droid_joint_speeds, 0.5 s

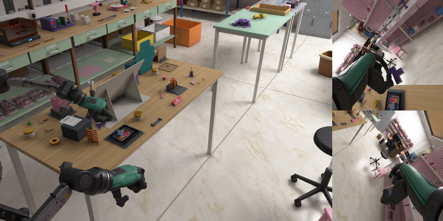R joints 100 85 -81 121 79 -52 11, 496 -280 342, 33 -4 -94, 84 47 27, 24, tips 16 20 106, 17 74 108, 6 43 74, -10 40 66, -22 39 60. L joints 83 81 -82 121 63 -39 18, 514 262 242, 34 2 -94, -82 50 -28, 4, tips 19 -32 107, 19 -59 108, 7 -45 63, -10 -43 56, -22 -42 50. Torso joints 312. Base. Camera 364 -882 1004, 30 79 -53, 93 -36 0

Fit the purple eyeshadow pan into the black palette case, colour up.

[0.01, -0.01, 0.01, 0.02, -0.02, -0.02, 0.03, 0.75, 0.000, 0.000, 0.000, 0.000, 0.000, 0.000, 0.000, 0.000, 0.000, 0.000, 0.000, 0.000, 0.000, 0.000, 0.000, 0.00, 0.03, 0.00, 0.01, 0.02, 0.02, -0.02, 1.00, 0.000, 0.000, 0.000, 0.000, 0.000, 0.000, 0.000, 0.000, 0.000, 0.000, 0.000, 0.000, 0.000, 0.000, 0.000, 0.000, -0.017, 0.083, -0.037]
